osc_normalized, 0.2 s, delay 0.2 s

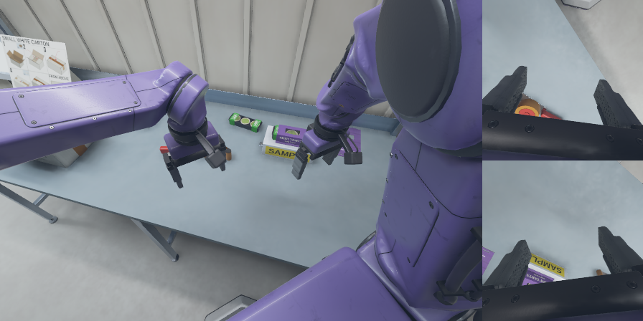R 333 -358 265, 0 0 -100, 0 100 0, 94. L 417 -80 308, 0 0 -100, 0 100 0, 94. Base. Camera 119 -34 705, 56 -29 -78, -46 -89 0

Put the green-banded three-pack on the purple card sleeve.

[0.000, 0.000, 0.000, 0.000, 0.000, 0.000, -1.00, 0.000, 0.000, 0.000, 0.000, 0.000, 0.000, -1.00, 0.285, -0.017, -0.198]
